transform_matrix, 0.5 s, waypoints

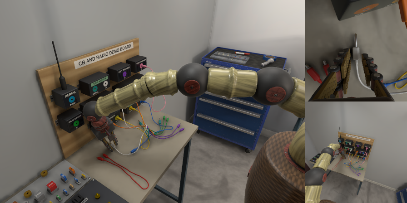R 792 289 34, 10 -32 -94, -18 -94 30, 23. Camera 158 736 743, 55 -66 -52, -77 -64 1
matrix: 0.979 -0.179 0.099 0.792 -0.139 -0.938 -0.316 0.289 0.149 0.296 -0.943 0.034; gripper: 0.023

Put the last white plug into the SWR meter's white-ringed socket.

matrix: 0.979 -0.179 0.101 0.792 -0.139 -0.939 -0.316 0.287 0.151 0.295 -0.944 0.027
